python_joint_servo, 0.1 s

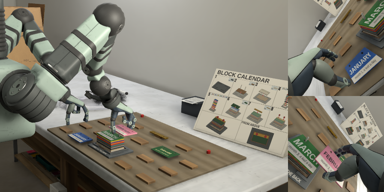R joints 136 7 46 124 49 16 19, 462 -67 107, 1 0 -100, 100 -1 1, 54, tips 13 6 105, 20 73 105, 6 73 105, -8 35 50. L joints 133 33 39 141 52 32 4, 417 180 78, 1 1 -100, -100 0 -1, 66, tips 13 0 104, 20 -79 105, 5 -79 105, -8 -34 55. Torso joints 656. Base. Camera -303 -1130 566, 61 75 -25, 78 -62 4
right.servo_j([2.369, 0.116, 0.802, 2.169, 0.856, 0.271, 0.337])
right.gripper.move(0.054)
right.move_thumb(0.013, 0.006, 0.105)
right.move_index(0.020, 0.073, 0.105)
right.move_middle(0.006, 0.073, 0.105)
right.move_ring(-0.008, 0.035, 0.050)
left.servo_j([2.321, 0.572, 0.681, 2.455, 0.901, 0.558, 0.073])
left.gripper.move(0.066)
left.move_thumb(0.013, 0.000, 0.104)
left.move_index(0.020, -0.079, 0.105)
left.move_middle(0.005, -0.079, 0.105)
left.move_ring(-0.008, -0.034, 0.055)
torso.move(0.656)
base.move(0.000, 0.000, 0.000)

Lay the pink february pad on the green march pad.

right.servo_j([2.367, 0.018, 0.858, 2.128, 0.887, 0.228, 0.419])
right.gripper.move(0.040)
right.move_thumb(0.013, 0.013, 0.104)
right.move_index(0.019, 0.071, 0.105)
right.move_middle(0.006, 0.070, 0.105)
left.servo_j([2.332, 0.731, 0.606, 2.472, 0.850, 0.601, -0.105])
left.gripper.move(0.067)
left.move_thumb(0.013, 0.001, 0.104)
